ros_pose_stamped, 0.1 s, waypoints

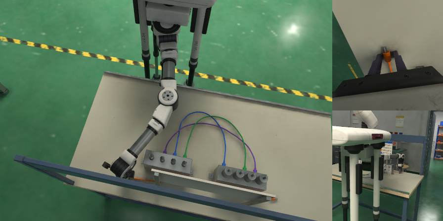R 928 -65 872, 0 -1 -100, -100 -6 0, 34. Base. Camera 1110 152 2149, -41 -7 -91, -19 98 1
pose: {position: {x: 0.9280, y: -0.0648, z: 0.8722}, orientation: {x: 0.728, y: -0.685, z: 0.003, w: 0.006}}
gripper: {position: 0.0336}
base: {forward: 0.0000, left: 0.0000, turn_left: 0.000}

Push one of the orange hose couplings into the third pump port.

pose: {position: {x: 0.9281, y: -0.0647, z: 0.8719}, orientation: {x: 0.727, y: -0.686, z: 0.003, w: 0.006}}
gripper: {position: 0.0005}
base: {forward: 0.0002, left: -0.0002, turn_left: 0.000}
